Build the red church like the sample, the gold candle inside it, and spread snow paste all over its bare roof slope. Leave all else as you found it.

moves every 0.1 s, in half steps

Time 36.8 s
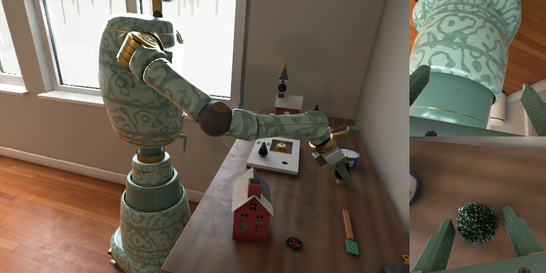C525 R612614425561579501505498400058e509560411 L459676585495582443600500492110e412580602

R502506499
hold
hold
hold
hold
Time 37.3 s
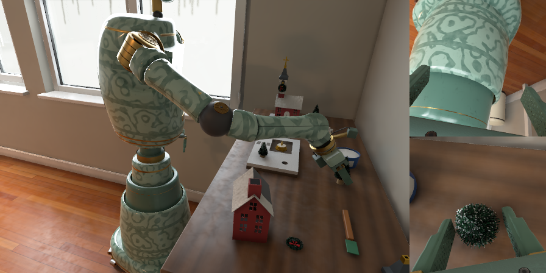C525 R612615425561579501505498400058e509561412 L459676585495582443600500492110e412580602

R498498501500500500497
hold
R500500500500500500497
hold
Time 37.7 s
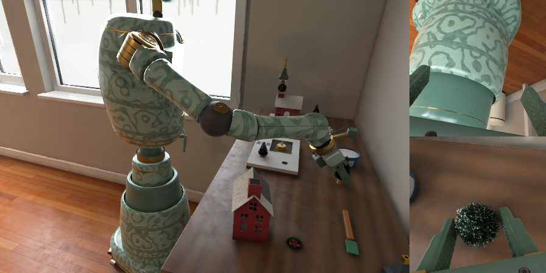C525 R612615425561579501505498400052e509561412 L459676585495582443600500492110e412580602

R500498500500500500497
hold
R500498500500500500497
hold
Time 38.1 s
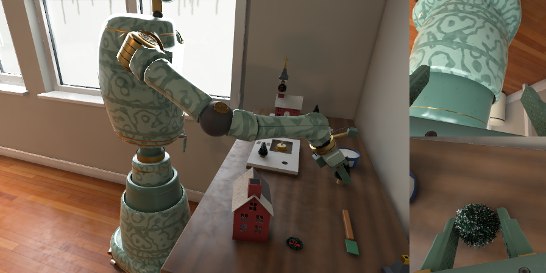C525 R612615425561579501505498400046e509561412 L459676585495582443600500492110e412580602

R500500500500500500497
hold
R498500501500500500497
hold
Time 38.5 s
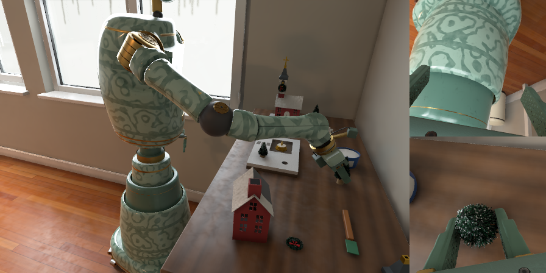C525 R612615425561579501505498400041e509561412 L459676585495582443600500492110e412580602

R500498500500500500497
hold
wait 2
R496476502
R490454503
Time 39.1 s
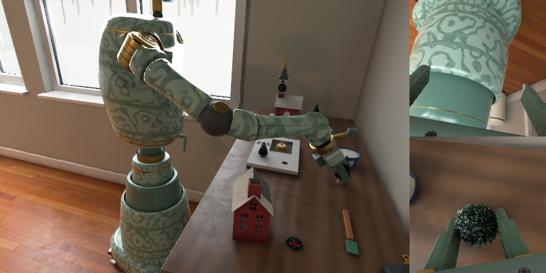C525 R612614425561579501505498400041e509560411 L459676585495582443600500492110e412580602

R465450507500488500500
R437460517502474499500
R414476525502466499500
R404484527501464502500
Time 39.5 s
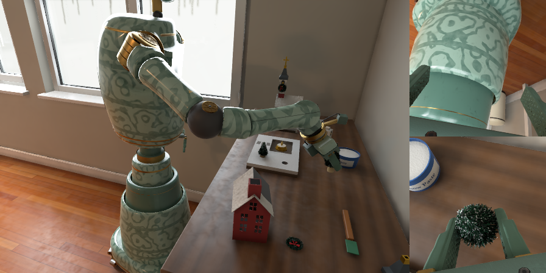C525 R601605429561579510519498402041e500558400 L459676585495582443600500492110e412580602

R400490529501462502500
R400490529501460502500
R400490529501460502500
R399490527500460500500
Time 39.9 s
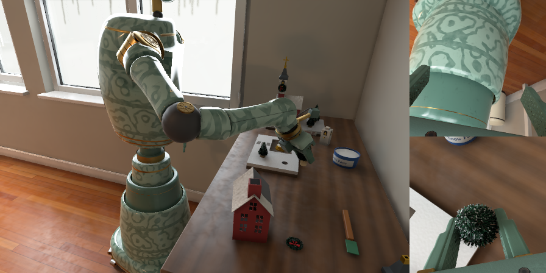C525 R583603434556579524542498409041e487554389 L459676585496582443600500492110e412580602

R409492525502466499500
R423494522503470501500
R446496517501478502500
R467498510501486502500
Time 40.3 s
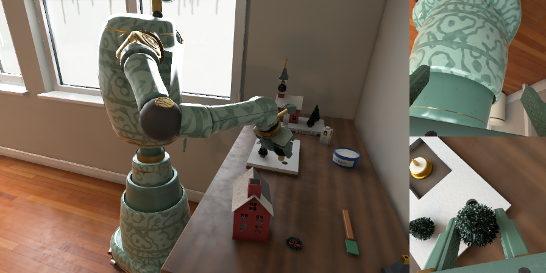C525 R566601439550579537561498421041e477550383 L459676585496582443600500492110e412580602

R485500506
hold
hold
R508502507504498495500
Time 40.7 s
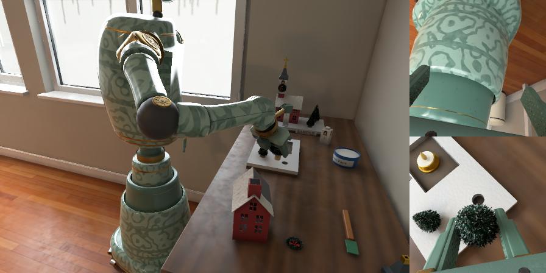C525 R563601440548579539564499423041e476550382 L459676585495582443600500492110e412580602

R516506514511498490500
R525510523517498485500
R532510526521496480500
R530510523518496479500
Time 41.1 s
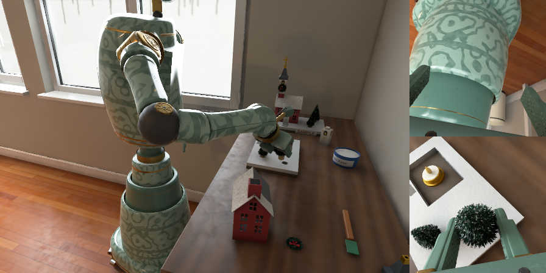C525 R568603444554569548566500425041e477554384 L459676585496582443600500492110e412580602

R523512518516498483500
R514516513
R506520508504500495500
R502514504
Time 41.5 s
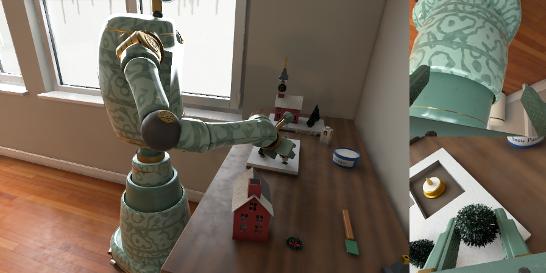C525 R572607447559561553567500425041e477559386 L459676585495582443600500492110e412580602

hold
hold
hold
R500502500
R499504498
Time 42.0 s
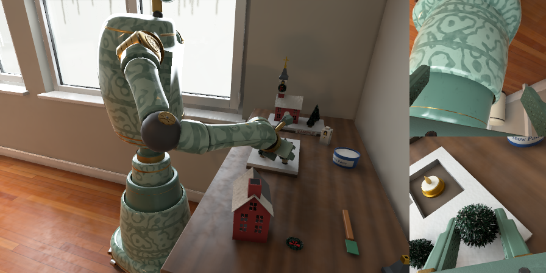C525 R572608447559561553567500425041e477559387 L459676585495582443600500492110e412580602

R499506498
R499506498
Re504494498
R496502497498500501500
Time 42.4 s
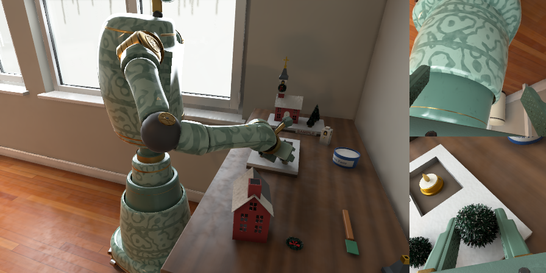C525 R572609447559561553567500426041e477559387 L459676585496582443600500492110e412580602

R498502496496500505500
R500504500489500510500
R504504503484500517500
R505506504482500521500
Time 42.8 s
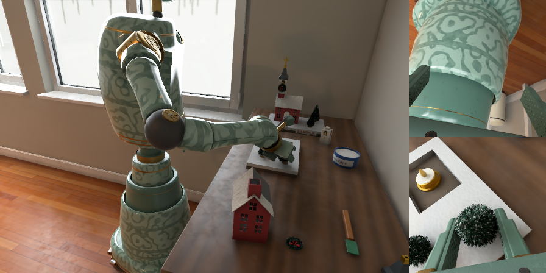C525 R572610447555568549567500425041e480558387 L459676585496582443600500492110e412580602

R505506504483500520500
R502508504486500516500
R502508504489500510500
R501508502494500505500
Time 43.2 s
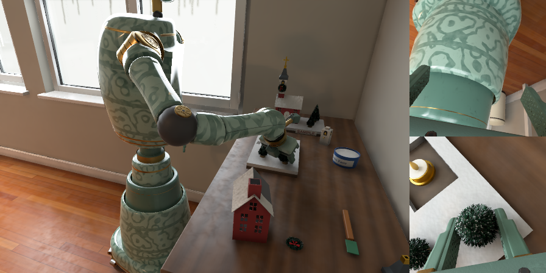C525 R573612448546579541567501425041e486557389 L459676585495582443600500492110e412580602

R500506500
R500506500
hold
hold
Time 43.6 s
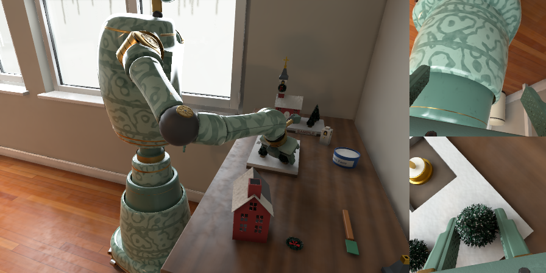C525 R573612448545579541566500425041e487557390 L459676585496582443600500492110e412580602

hold
R500502500500500500514
R500500500
hold
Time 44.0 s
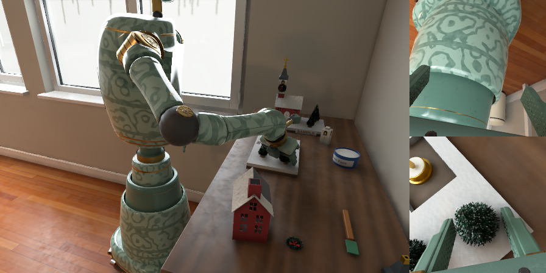C525 R573613448545579541566500425055e487557390 L459676585496582443600500492110e412580602

hold
hold
hold
hold
